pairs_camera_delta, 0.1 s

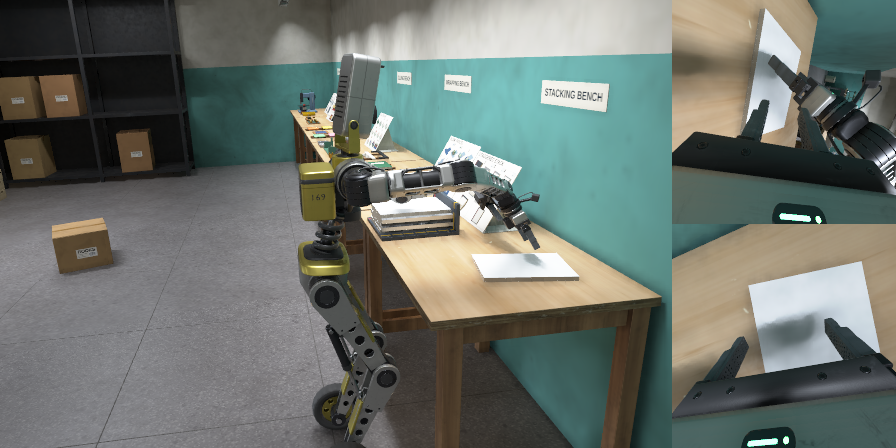R 669 59 1787, 53 83 16, -6 22 -97, 107. L 595 -39 1883, 32 73 -60, -7 -62 -78, 41. Base. Camera 700, -4 -95 -30

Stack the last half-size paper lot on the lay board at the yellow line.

R: position x=+2 y=+18 z=+10 rotation rx=+0.1 ry=-0.3 rz=+1.8 | L: position x=+1 y=+19 z=+3 rotation rx=+0.9 ry=+0.2 rz=+0.3
